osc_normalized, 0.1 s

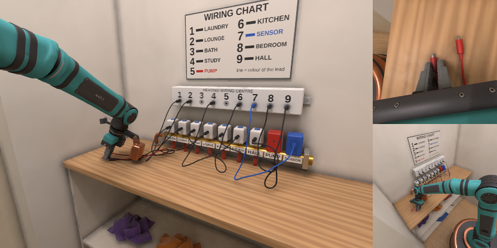R 687 218 16, -11 46 -88, 97 23 0, 12. Camera 80 -456 366, 88 41 -25, 42 -91 -2

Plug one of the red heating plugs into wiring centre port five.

[0.031, -0.021, 0.137, -0.053, -0.020, -0.069, 1.00]
